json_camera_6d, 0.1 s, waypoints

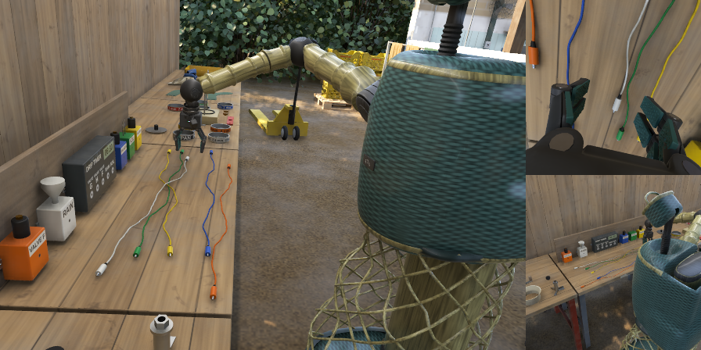R -294 -113 1583, -10 90 43, -100 -8 -5, 84. Base. Camera 575, 9 -93 -37
{"arm": {"position": [-0.294, -0.113, 1.583], "rotation": [0.011, 0.429, -0.903, -0.995, -0.085, -0.052], "gripper": 0.084}, "base": [0.000, 0.000, 0.000]}

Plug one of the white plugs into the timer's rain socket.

{"arm": {"position": [-0.295, -0.112, 1.587], "rotation": [0.012, 0.425, -0.905, -0.995, -0.084, -0.052], "gripper": 0.084}, "base": [0.000, 0.000, 0.000]}
